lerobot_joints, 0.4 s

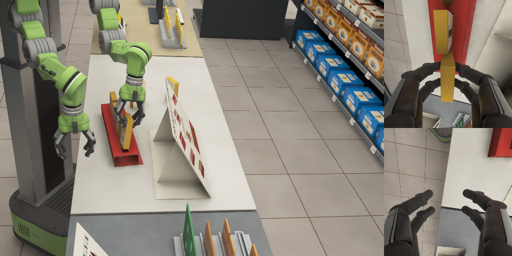R joints 30 -20 74 50 132 131 56, 433 -405 961, 0 0 -100, 70 72 0, 55, tips 19 -35 147, 18 36 146, -18 35 147, -18 -35 147. L joints -37 20 10 81 146 127 39, 461 -145 944, 1 -24 -97, 72 68 -16, 16, tips 18 15 146, 18 -17 146, -18 -17 146, -18 15 146. Torso joints 814. Base. Camera 1237 -1317 1864, -34 76 -55, 88 46 9
{"right_j1.pos": 30.3, "right_j2.pos": -19.6, "right_j3.pos": 74.1, "right_j4.pos": 49.7, "right_j5.pos": 132.1, "right_j6.pos": 131.2, "right_j7.pos": 56.2, "right_grip.pos": 43, "right_thumb_x.pos": 18.9, "right_thumb_y.pos": -34.9, "right_thumb_z.pos": 146.8, "right_index_x.pos": 18.4, "right_index_y.pos": 35.8, "right_index_z.pos": 146.5, "right_middle_x.pos": -18.4, "right_middle_y.pos": 35.3, "right_middle_z.pos": 146.6, "right_ring_x.pos": -18.4, "right_ring_y.pos": -35.1, "right_ring_z.pos": 146.6, "left_j1.pos": -36.9, "left_j2.pos": 20.0, "left_j3.pos": 9.7, "left_j4.pos": 81.1, "left_j5.pos": 145.5, "left_j6.pos": 127.5, "left_j7.pos": 38.7, "left_grip.pos": 12, "left_thumb_x.pos": 18.3, "left_thumb_y.pos": 15.0, "left_thumb_z.pos": 146.1, "left_index_x.pos": 18.4, "left_index_y.pos": -16.7, "left_index_z.pos": 146.0, "left_middle_x.pos": -18.4, "left_middle_y.pos": -16.7, "left_middle_z.pos": 145.9, "left_ring_x.pos": -18.4, "left_ring_y.pos": 15.1, "left_ring_z.pos": 146.1, "t1.pos": 814.2, "forward.pos": 0.0, "left.pos": 0.0, "turn_left.pos": 0.0}

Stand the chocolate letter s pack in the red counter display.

{"right_j1.pos": 30.2, "right_j2.pos": -19.4, "right_j3.pos": 74.0, "right_j4.pos": 49.6, "right_j5.pos": 132.1, "right_j6.pos": 131.1, "right_j7.pos": 56.3, "right_grip.pos": 43, "right_thumb_x.pos": 19.0, "right_thumb_y.pos": -35.0, "right_thumb_z.pos": 146.8, "right_index_x.pos": 18.4, "right_index_y.pos": 35.5, "right_index_z.pos": 146.4, "right_middle_x.pos": -18.4, "right_middle_y.pos": 35.8, "right_middle_z.pos": 146.6, "right_ring_x.pos": -18.4, "right_ring_y.pos": -35.2, "right_ring_z.pos": 146.6, "left_j1.pos": -43.5, "left_j2.pos": 25.9, "left_j3.pos": 8.2, "left_j4.pos": 72.1, "left_j5.pos": 134.0, "left_j6.pos": 128.8, "left_j7.pos": 41.4, "left_grip.pos": 1, "left_thumb_x.pos": 18.3, "left_thumb_y.pos": -1.2, "left_thumb_z.pos": 138.7, "left_index_x.pos": 18.4, "left_index_y.pos": 6.9, "left_index_z.pos": 135.5, "left_middle_x.pos": -18.4, "left_middle_y.pos": 6.8, "left_middle_z.pos": 135.6, "left_ring_x.pos": -18.4, "left_ring_y.pos": -7.1, "left_ring_z.pos": 135.8, "t1.pos": 814.2, "forward.pos": -0.1, "left.pos": 0.2, "turn_left.pos": 0.0}
